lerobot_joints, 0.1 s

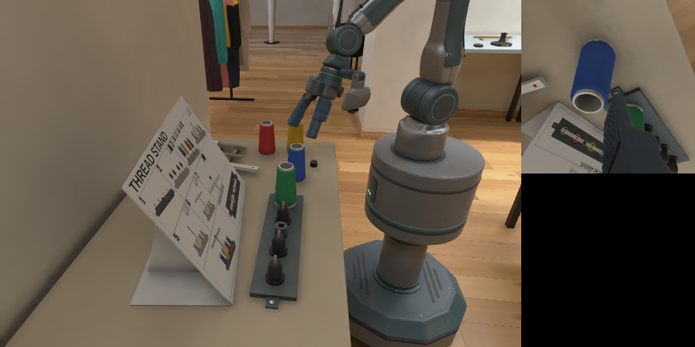R joints -28 -5 134 19 29 -28, 384 228 143, 28 32 -91, -66 74 6, 72. Torso joints 22. Base. Camera 378 1143 558, 14 -85 -51, -99 -15 -2
{"j1.pos": -27.5, "j2.pos": -4.9, "j3.pos": 134.1, "j4.pos": 19.0, "j5.pos": 28.6, "j6.pos": -28.4, "grip.pos": 80, "t1.pos": 21.6, "forward.pos": 0.0, "left.pos": 0.0, "turn_left.pos": 0.0}

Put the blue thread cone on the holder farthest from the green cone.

{"j1.pos": -28.1, "j2.pos": -4.3, "j3.pos": 134.0, "j4.pos": 20.7, "j5.pos": 27.6, "j6.pos": -30.5, "grip.pos": 80, "t1.pos": 21.6, "forward.pos": 0.0, "left.pos": 0.0, "turn_left.pos": 0.0}
